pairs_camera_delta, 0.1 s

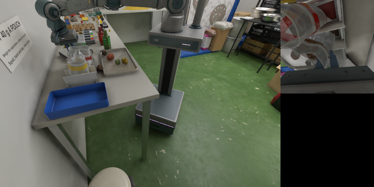R -376 -236 725, 3 50 86, -98 18 -7, 13. Base. Camera 1236, 0 -75 -66

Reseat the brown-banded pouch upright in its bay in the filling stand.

position x=+0 y=+0 z=+0 grip=-1 | base forward=+0 left=+0 turn_left=+0.0
